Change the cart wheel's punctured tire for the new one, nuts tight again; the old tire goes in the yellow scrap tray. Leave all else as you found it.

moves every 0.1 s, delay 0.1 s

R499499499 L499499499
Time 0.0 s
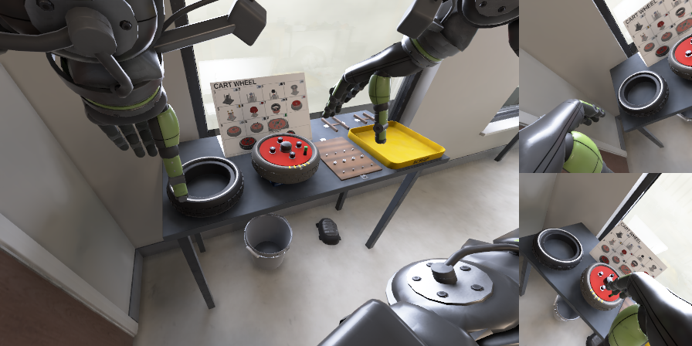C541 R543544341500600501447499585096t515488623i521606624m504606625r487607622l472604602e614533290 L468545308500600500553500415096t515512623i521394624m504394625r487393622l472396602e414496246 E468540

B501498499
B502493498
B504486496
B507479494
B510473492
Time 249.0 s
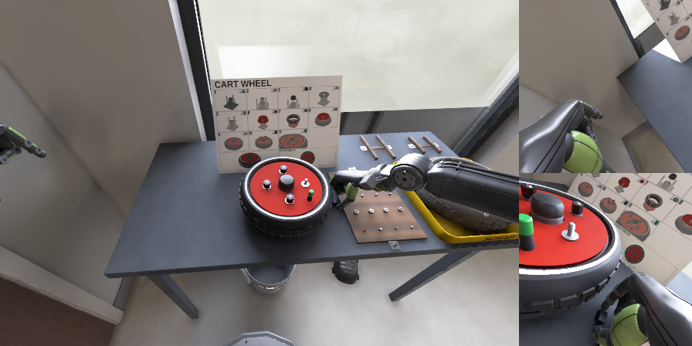C545 R556624348478597490457500590013t515527625i515566626m507544574r490540566l479539559e624557275 L391566319500600500507500400072t516512623i515395624m506456574r490460566l479461559e364550231 E496545

Rt500507500i500492500
Rt500506499i501494499
Ri501494499
Rt501508497i502491497m500500498r500500498l500501498
Rt501512496i502487495m500500497r500500497l501500497
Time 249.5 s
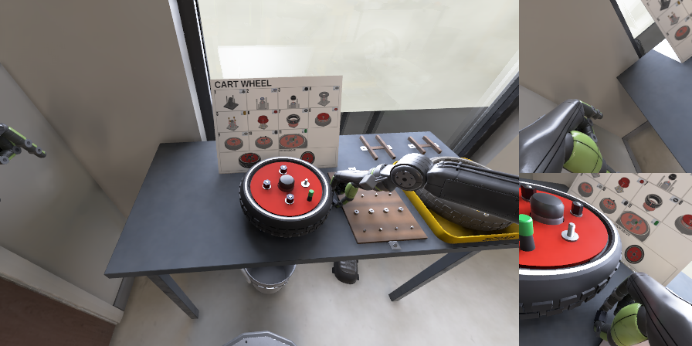C545 R556624348478597490457500590003t515533625i516559626m507544574r490540566l479539559e624557275 L391566319500600500507500400072t516512623i515395624m506456574r490460566l479461559e364550231 E496545

Rm500500497r500500497l501500497
Ri501489496m500500497r500500497l501500497
Rm500500497r500500497
Rm500500497r500500497l500500498
Rt502511497m500500497r500500497l500500498
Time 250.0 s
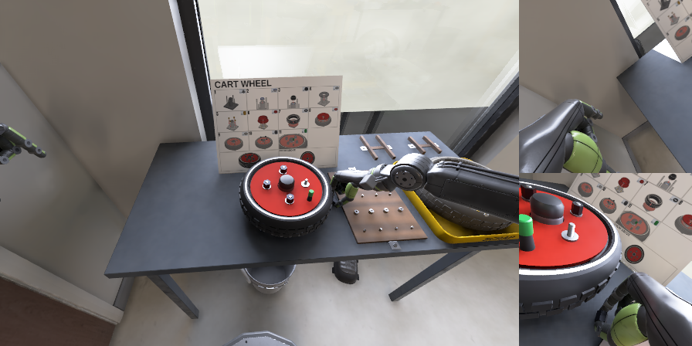C545 R556624348478597490457500590002t515534624i516557625m507544569r490540561l479539555e624557275 L391566319500600500507500400072t516512623i515395624m506456574r490460566l479461559e364550231 E496545

hold
R500498500m500500497r500501497l500501498
R501494500
R503488501t502512497m500500497
R506482503
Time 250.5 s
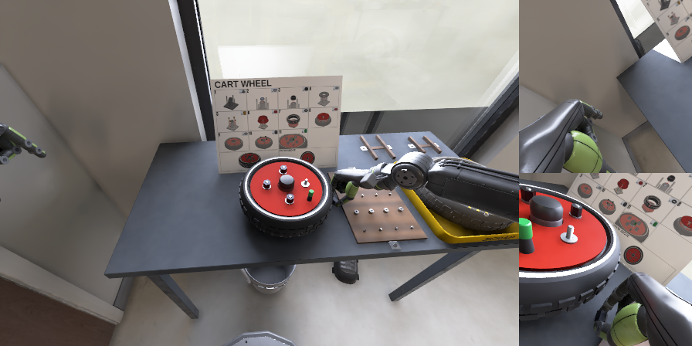C545 R557622349478597490457500590002t515534624i516557625m507544565r490541557l479540552e624557275 L391566319500600500507500400072t516512623i515395624m506456574r490460566l479461559e364550231 E496545

R508480505500502500500m500501498r499501499l500501499
R513485509500508500500
R517491514500514499500
R519497517500517499500t501511496m500500499r500502499l500501500
R519499519500519499500
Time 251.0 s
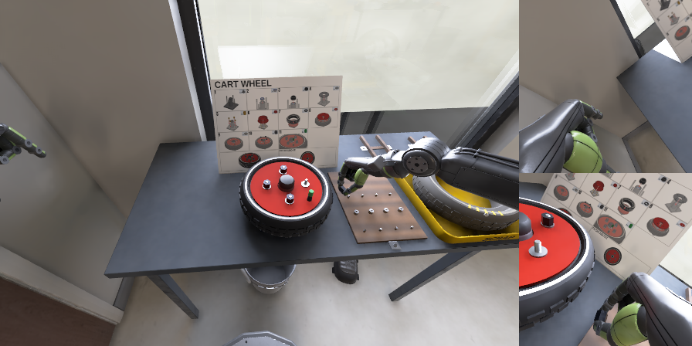C545 R563615354478597493471500596002t516534624i516558625m507545563r490542556l478541551e625555273 L391566319500600500507500400072t516512623i515395624m506456574r490460566l479461559e364550231 E496545

R519499518500519498500
R519499518500518498500
R518501517501517499500
R516504514501515499500
R510510508500509499500e497500506
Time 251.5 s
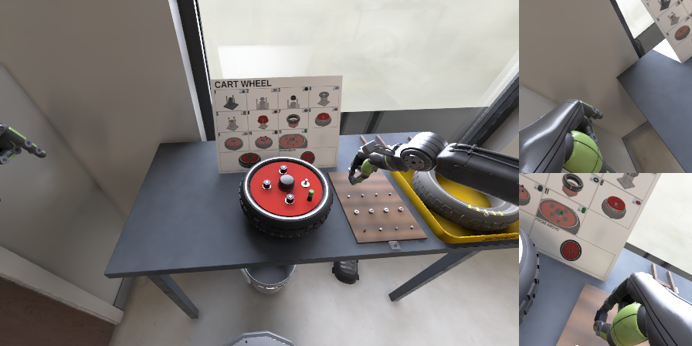C545 R573616364478598501505500600002t516534624i516558625m507545563r490543556l478542551e624555276 L391566319500600500507500400072t516512623i515395624m506456574r490460566l479461559e364550231 E496545

R503516502500504499500
R500514500
R500509499t500509498i501492498
Rt500503499i500497499
R500500499t500499500i500501500
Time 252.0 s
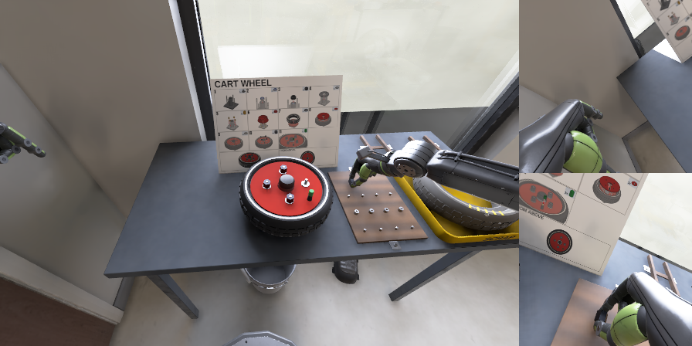C545 R575622366479598502511500599003t515534624i516558626m507545563r490543556l478542551e622556278 L391565319500600500507500400072t516512623i515395624m506456574r490460566l479461559e364549231 E496545

Rt501497500i500503500
Rt500495500i499505500
Rt500490500i499511500m500499505r500498504l501498503
Rt500492500m500499504r500499504l500499503
Rt500496500m500499508r500498507l501498505
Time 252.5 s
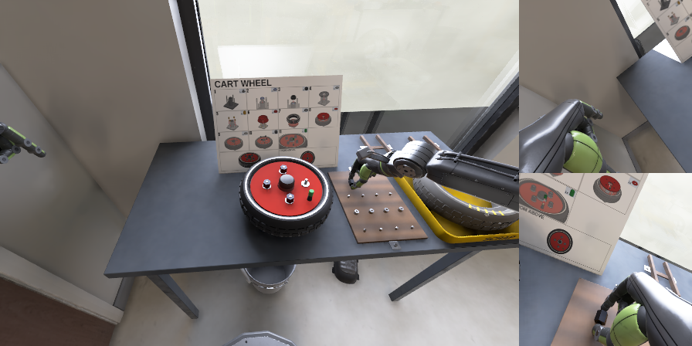C545 R575622366480598502511500599017t515524624i515568625m507544566r490542559l478541553e622556278 L391565319500600500507500400072t516512623i515395624m506456574r490460566l479461559e364549231 E496545

Ri500503500m499500504r500500504l500499503
Ri500501500m499501504r500500503
Ri500499500m500500502r500500502l500500502
Ri500499500m500500502r500500502
Rm500500502r500500502
Rm500500502l501500501
Rm500500502r500499501l501500501
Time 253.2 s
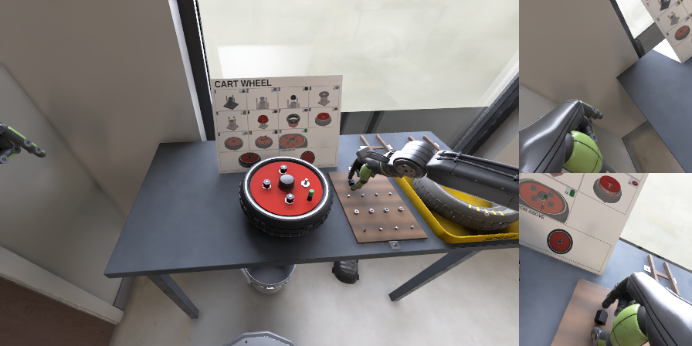C545 R575622366480598502511500599018t515524624i515571626m506544573r490541565l479539558e622556278 L391565319500600500507500400072t516512623i515395624m506456574r490460566l479461559e364549231 E496545

R501498499r500499501
R501491499500498500500l500500501
R500485499500495500500
R500487500500490500500
R501493500500486500500
R501496500500483501500
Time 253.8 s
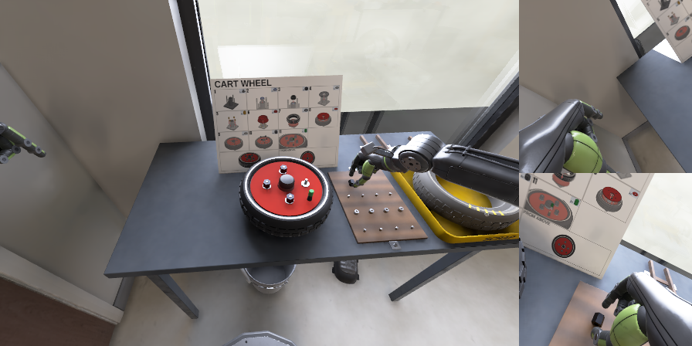C545 R575618366480598500499500600018t515524624i515570626m506544574r490540566l478539559e623555277 L391565319500600500507500400072t516512623i515395624m506456574r490460566l479461559e364549231 E496545

R500497500500482501500t500499500
R500498500500482500500
R500497501500482500500
R500498500500482500500
R500498500500482500500
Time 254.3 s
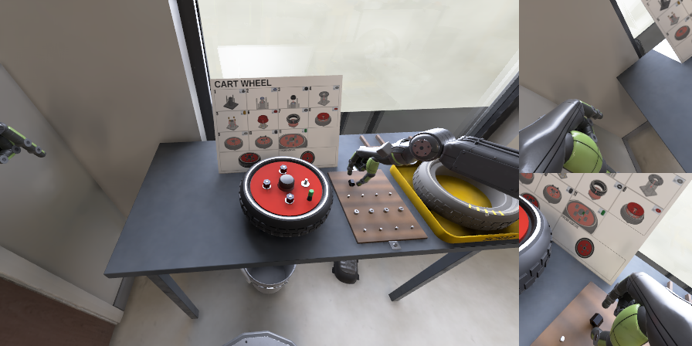C545 R575616366480598493467500594019t515523624i515570626m506544574r490540566l478539559e622556279 L391565319500600500507500400072t516512623i515395624m506456574r490460566l479461559e364549231 E496545

R500498500500481500500e494502509
R500498500500481500500
R500498500501482500500
R499498500501482500500
R499498500500481500500
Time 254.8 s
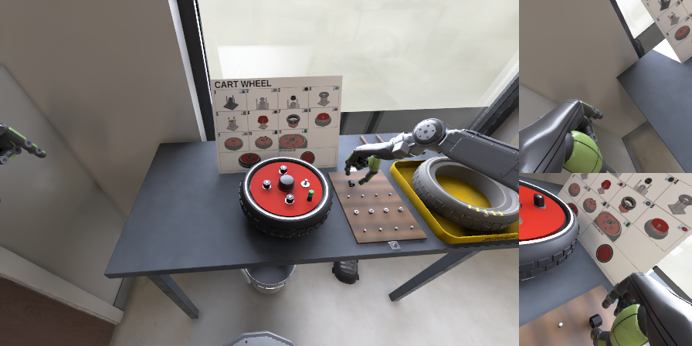C545 R575616366484598487437500577019t515523624i515570626m506544574r490540566l478539559e618559285 L391566319500600500507500400072t516512623i515395624m506456574r490460566l479461559e364550231 E496545

R500498500500481500500
R500498500500482500500
R500498499500482500500
R499498499500482500500
R500497500500482500500e483498518
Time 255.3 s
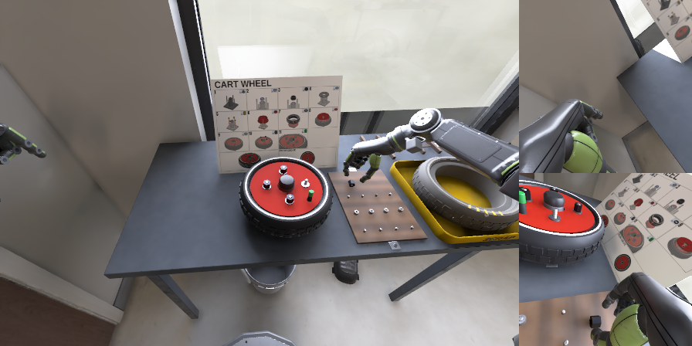C545 R575616366489598482414500551019t515523624i515570626m506544574r490540566l478539559e611561293 L391566319500600500507500400072t516512623i515395624m506456574r490460566l479461559e364550231 E496545

R500497500500482500500
R500498500500482499500
R499498500500483500500
R500498500500486500500
R500498499500490500500
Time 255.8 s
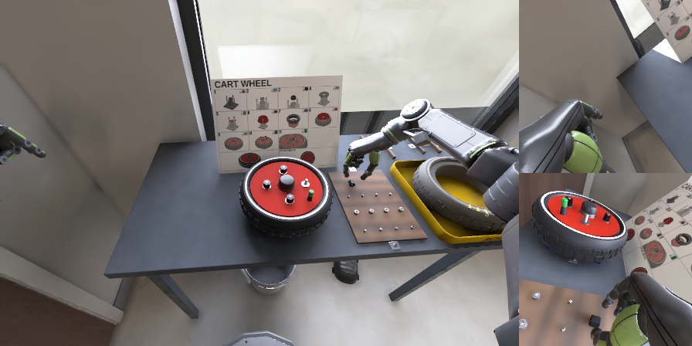C545 R575615366495598479402499520019t515523624i515570626m506544574r490540566l478539559e600561302 L391566319500600500507500400072t516512623i515395624m506456574r490460566l479461559e364550230 E496545

R500498499500493500500
R500499499500496500500
hold
hold
hold
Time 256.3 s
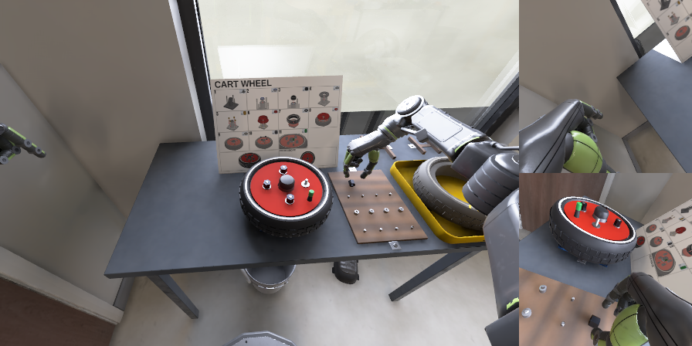C545 R575615366497598479401500511019t515523624i515570626m506544574r490540566l478539559e597561304 L391566319501600500507500400072t516512623i515395624m506456574r490460566l479461559e365550230 E496545

hold
R501499499
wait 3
R500507498500499499500t500503499i500496499
R499513497501498499500t500507499i501492499m500500498r500500498l500500498
R499513497t500502500i500498500m500500501r499500500l501500500
R500510498t500505499i500495499m500500499r500500499l501500499
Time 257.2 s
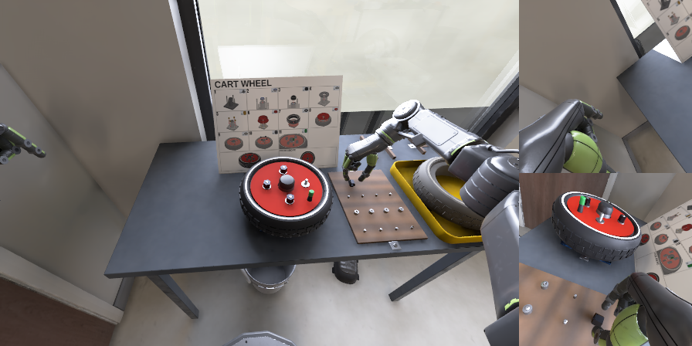C545 R574619365499598479400501509012t515528624i516565625m506544573r490540565l479539558e597563304 L391566319501600500507500400072t516512623i515395624m506456574r490460566l479461559e365550230 E496545

R501508499t500498501i500503501m500500501r500500501l500500501
R501506499
R500503499i500503501
hold
hold
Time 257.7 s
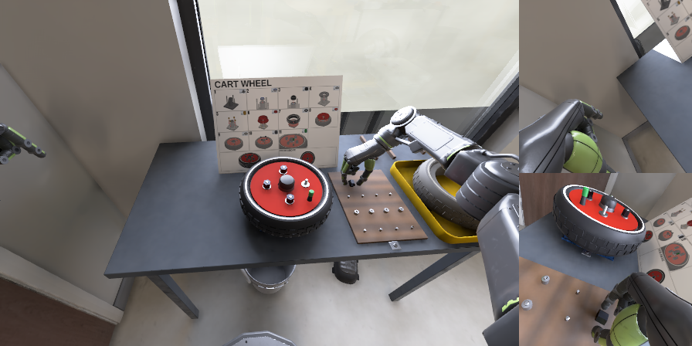C545 R574623365499598480400500509015t515526625i516568626m506544574r490540566l478539559e597564304 L391566319500600500507500400072t516512623i515395624m506456574r490460566l479461559e365550230 E496545

Rt500507500i500494500
Rt500506500
Rt500506500i500493500
Rt500505500i500493500
Rt500503499i500495499
Rt500507498i501492497m500500498r500500498l501500499
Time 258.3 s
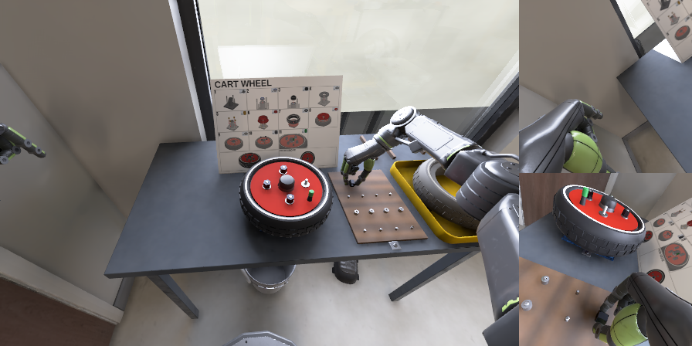C545 R574622365498598480400500509007t515531625i515562627m506544574r490540566l478539559e597564304 L391566319501600500507500400072t516512623i515395624m506456574r490460566l479461559e365550230 E496545

Rt501512496i502488495m500500497r500500497l501500497
Rt501513496m500500497
Rt501514496m500500497r500500497l501500497
Rt501513496m500500497r500500497
Ri502490497m500500497l500500498
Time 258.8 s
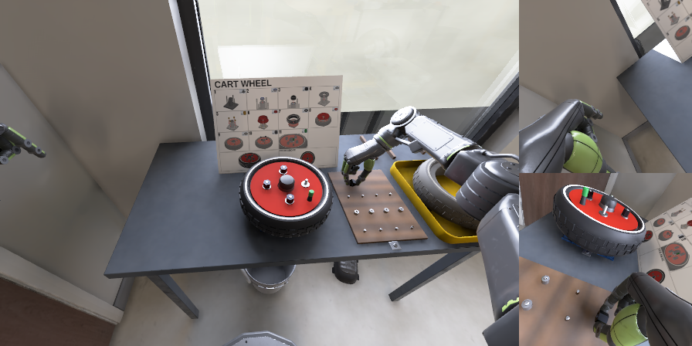C545 R574623365499598480400500509004t515532624i516559625m507544570r490540562l479540556e597564304 L391566319500600500507500400072t516512623i515395624m506456574r490460566l479461559e364550230 E496545

Rm500500497r500500497l500500498
hold
R500498499i501489497m500500497r500501497l500501498
R500493500
R500488500m500500497l500501498
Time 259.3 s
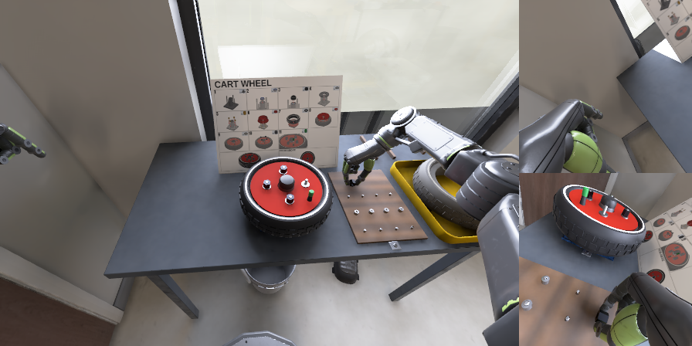C545 R574622365499598479400500509004t515533624i516560625m507544566r490540558l479540553e597564304 L391566319500600500507500400072t516512623i515395624m506456574r490460566l479461559e364550230 E496545

R500485499501500500500
R501484499503501499500m500501498r500501499l500501499
R502488498508503498500e523490484
R503493497513504497500
R503496496515505496500r499501499
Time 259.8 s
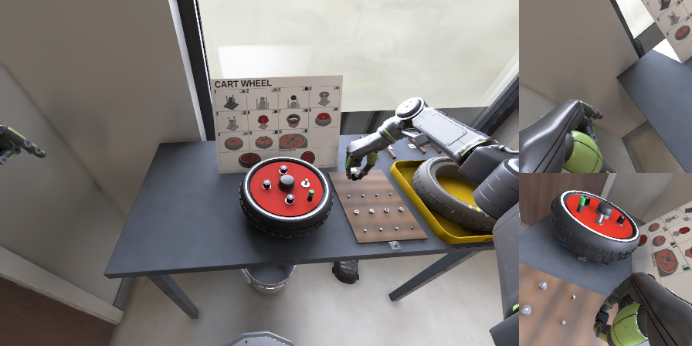C545 R575616366500599486401502511005t515533624i516560626m507545563r490541557l478541551e603560300 L391565319501600500507500400072t516512623i515395624m506456574r490460566l479461559e365550230 E496545

R502497497516505496500
R502498497517505496500
R502499497517505496500
R502500497517506496500
R502501497517506496500
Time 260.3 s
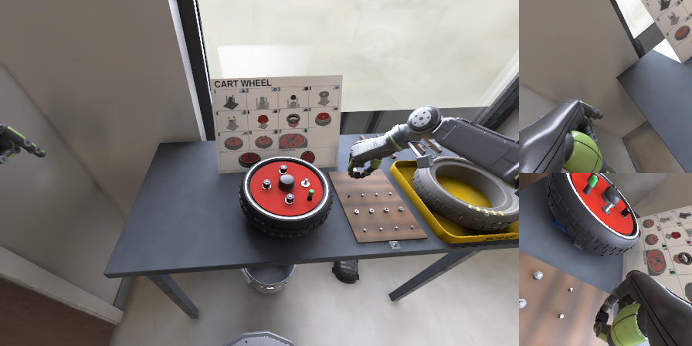C545 R576614366510598519403505523005t515533624i516560626m507545563r490542556l478542551e619558283 L391565319501600500507500400072t516512623i515395624m506456574r490460566l479461559e364549231 E496545

R502500497517505496500
R502500497517505496500
R502500497517505496500
R502501498517505496500
R503502498516505496500
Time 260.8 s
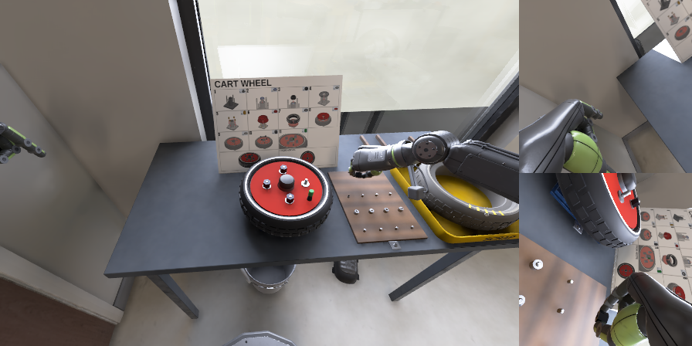C545 R578615366520587544406505534005t515533624i516560626m507545563r490542556l478542551e624558273 L391565319500600500507500400072t516512623i515395624m506456574r490460566l479461559e364549231 E496545

R502502498516505496500
R501503498515505496500
R501505499513504496500
R501509499509502498500t503512496r500501500
R501513499504501499500e499504501
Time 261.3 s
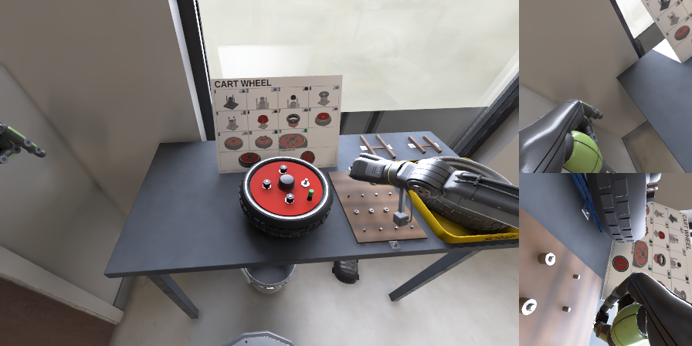C545 R579616366532570564410501543005t515533624i516560626m507545563r490542556l478542551e627560267 L391565319500600500507500400072t516512623i515395624m506456574r490460566l479461559e364549231 E496545

R501511500
R500507501t501509498i502491498
R500504500t500503499i501497499
Rt500499500i500501500
Rt499497500i499503500
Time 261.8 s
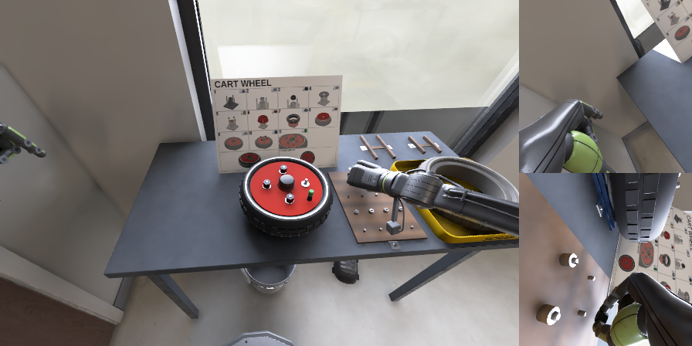C545 R579622366533567566410500544006t516532624i516561626m507545563r490543556l478542551e627562267 L391565319500600500507500400072t516512623i515395624m506456574r490460566l479461559e364549231 E496545

Rt500495500i499505500
Rt499491500i499509499m500498503r500498503l501498502
Rt500494500m500499504r500499503l501497503
Ri500504500m500499508r500498506l500498505
Rm500499507r500500504l500499504
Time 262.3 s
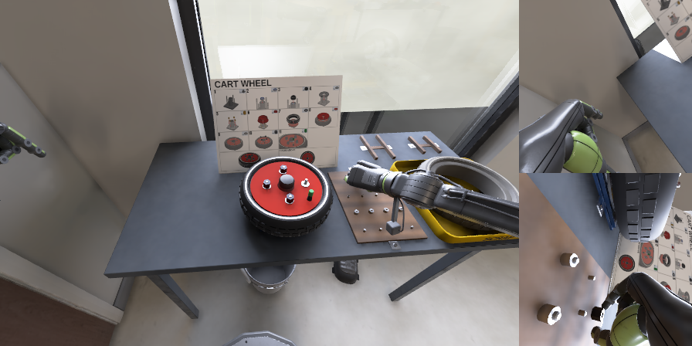C545 R579621366533567566410500544018t515523624i515570625m507544566r490541559l479539554e627562268 L391565319500600500507500400072t516512623i515395624m506456574r490460566l479461559e364549231 E496545

Rm499500506r500500503
Rm499500502r500500502l501500502
Rm500501502r500500502l501500502
Rr500500502
R500498500r500500502l500500502
R500492500498501502500
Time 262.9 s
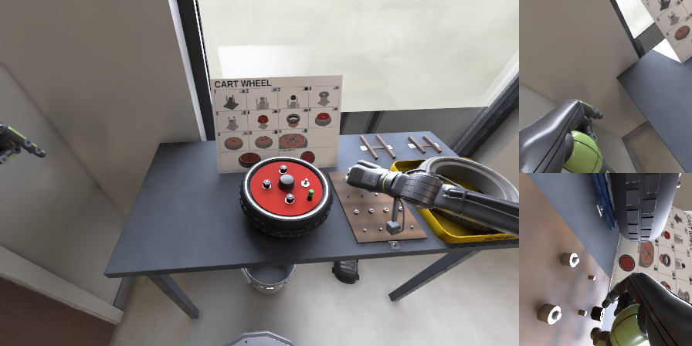C545 R579621366533567566410500544019t515523624i515570626m506543573r490541564l479539558e627562268 L391565319500600500507500400072t516512623i515395624m506456574r490460566l479461559e364549231 E496545

R501486500496502503500t500499500i500501500r500499501
R502486501492505506500
R501491502489506508500t500498500i500502500
R501493503487507509500
R501494502486507510500t500498500i500502500
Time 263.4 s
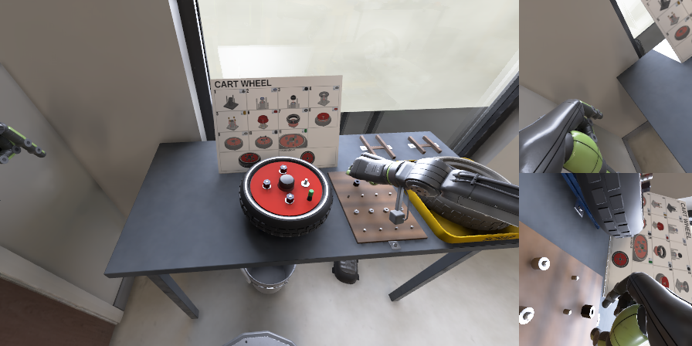C545 R580617367530579554414498551021t515522624i515572626m507544574r490540566l478539560e626558270 L391565319500600500507500400072t516512623i515395624m506456574r490460566l479461559e364549231 E496545

R501495502486507510500
R501495502486507510500t500498500i500502500
R502495502486507510500
R501496502487507510500t500498500i500502500
R501496503487508510500
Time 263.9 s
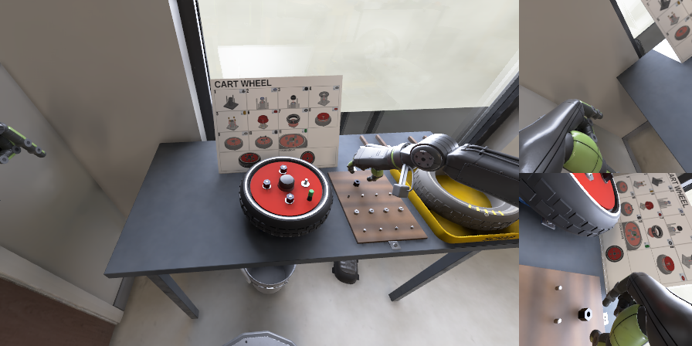C545 R580615367520593530421497561024t515520624i515574626m507544574r490540566l478539560e624557274 L391565319500600500507500400072t516512623i515395624m506456574r490460566l479461559e364549231 E496545

R502496503486508510500t500498500
R503497502487507509500i500501500
R502496501489505508500
R501497501492504506500
R501498500495503504500
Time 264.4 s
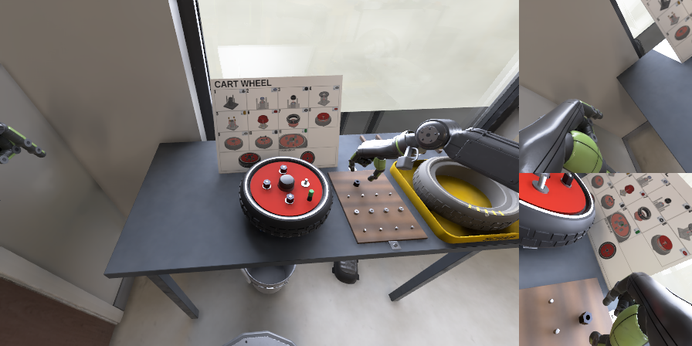C545 R580614367503600504431499572027t515518624i515576626m507544574r490540566l478539560e621557280 L391565319500600500507500400072t516512623i515395624m506456574r490460566l479461559e364549231 E496545

R501499499497502502500
hold
R500499500
hold
R500499499501499500500t500501500i500498500
R500501498501496500500t500505500i500494499m500500499r500500499l501500499
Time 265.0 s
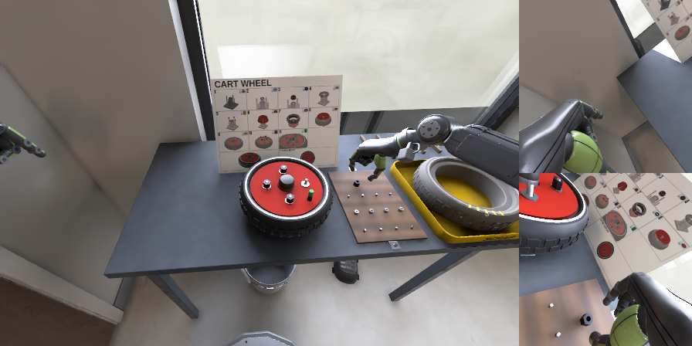C545 R580614368500600500432500574027t515518624i515576626m507544574r490540566l478539560e620557281 L391565319500600500507500400072t516512623i515395624m506456574r490460566l479461559e364549231 E496545

R499504497500493500500t500504500i500496500m500500501r500500501l501500500
R498506497500491500500t500504500i500496500m499500500r500501500
R498507497500490500500t500503500i500497500m500500501r500500501
R499507497500490500500i500496499r500500499
R498507497500490500500t500503500i500496500r500499500
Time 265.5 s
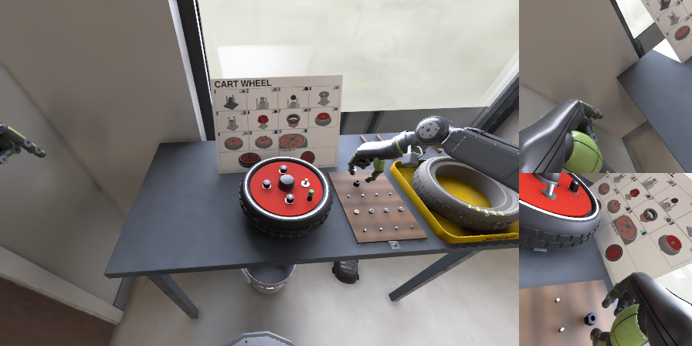C545 R579616367500600500423500564019t515523624i515570626m506544574r490540566l479539560e619559282 L391565319500600500507500400072t516512623i515395624m506456574r490460566l479461559e364549231 E496545

R499507497500492500500t500502500i500498500r500500499
R499508497500494500500t500506499i500494499m500500498r500500498l500501498
R500507499t500501500i500499500m499500500r500501500l500501500
R500506499500499500500t500504499i500496499m500500499l500500499
R500504499t500501501i500501501m500500501r500500501l500500501
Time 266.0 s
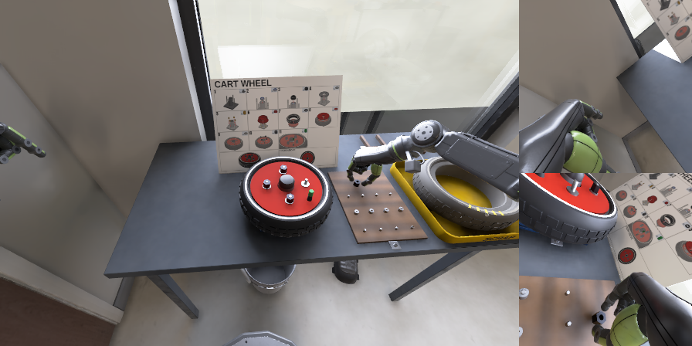C545 R578621366500600500415500553012t515527624i516565625m506544573r490540565l479539559e618562284 L391565319500600500507500400072t516512623i515395624m506456574r490460566l479461559e364549231 E496545

Rt500502500i500498500
Rt500506499i500494499m500500498r500500498l500500498
Rt500507498i500493498m500500497r500500497l501500497
Rt500509498i501491498m500500497r500500497
Rt500508498i501492498m500500497r500500497l501501497
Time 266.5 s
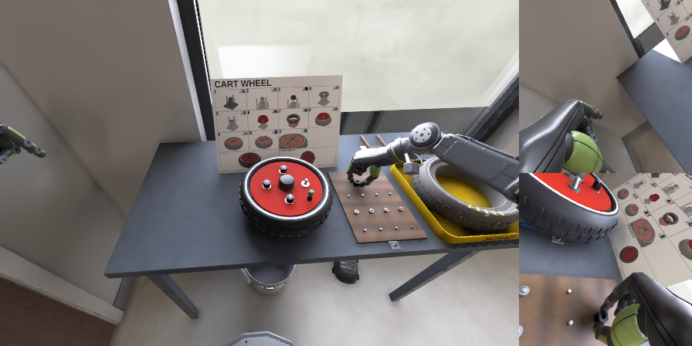C545 R578622366500600500415500553005t515532623i516561624m507544571r490540563l479539557e618562284 L391565319500600500507500400072t516512623i515395624m506456574r490460566l479461559e364549231 E496545

Rt501508498m500500497r500500497
Rt501509498i501491498m500500497l500500498
Rm500500497r500500497l500500498
Rm500500497l500500498
R501498499t501510498m500500497r500501497l500501498
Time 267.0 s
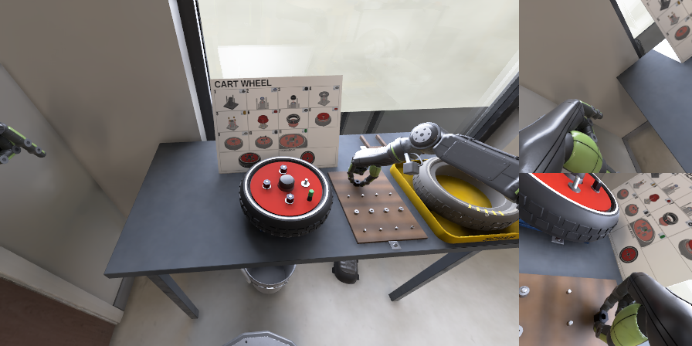C545 R578622366500600500415500553004t515532624i516560625m507544567r490540559l479540554e618562284 L391565319500600500507500400072t516512623i515395624m506456574r490460566l479461559e364549231 E496545

R501493499e501494500
R500487499t501510497m500501498l500501499
R500482499i502490497m500501498r499501499l500501499
R501477499
R501467499
